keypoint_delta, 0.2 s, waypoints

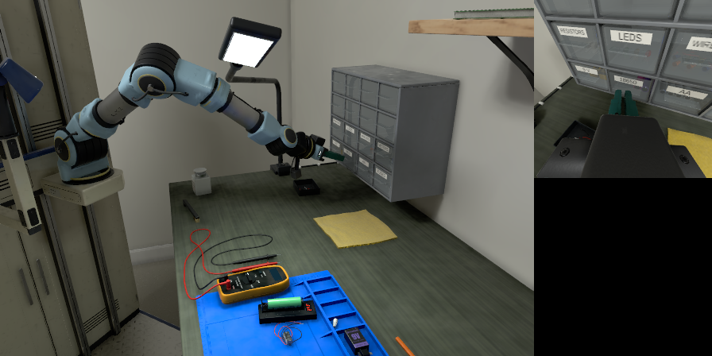R 207 401 1153, 74 40 54, 55 11 -83, 5. Camera 541, -1 37 93, 100 4 0

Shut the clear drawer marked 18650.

R506499501498500504503501496
